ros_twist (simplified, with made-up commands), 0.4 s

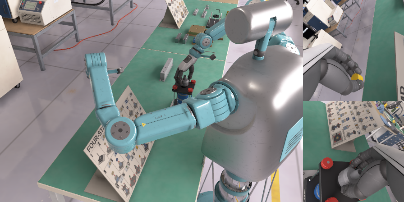R 434 -74 1002, 0 0 -100, 23 97 0, 34, tips 15 22 124, 24 71 125, 6 70 126. L 511 383 1118, 0 0 -100, -94 34 0, 13, tips 15 -31 124, 24 -57 125, 6 -61 125. Base. Camera -310 844 1783, 58 -54 -62, -68 -74 0

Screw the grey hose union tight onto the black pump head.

right_twist: {linear: {x: -0.004, y: -0.002, z: 0.000}, angular: {x: -0.01, y: 0.01, z: -0.66}}
right_gripper: {position: 0.019}
right_thumb: {thumb_x: 0.000, thumb_y: 0.000, thumb_z: 0.000}
right_index: {index_x: 0.000, index_y: 0.000, index_z: 0.000}
right_middle: {middle_x: 0.000, middle_y: 0.000, middle_z: 0.000}
left_twist: {linear: {x: 0.000, y: 0.000, z: 0.000}, angular: {x: 0.00, y: 0.00, z: 0.00}}
left_gripper: {position: 0.000}
left_thumb: {thumb_x: -0.003, thumb_y: -0.002, thumb_z: -0.002}
left_index: {index_x: 0.000, index_y: 0.000, index_z: 0.000}
left_middle: {middle_x: 0.001, middle_y: 0.002, middle_z: -0.003}
cmd_vel: {linear: {x: 0.000, y: 0.000}, angular: {z: 0.000}}
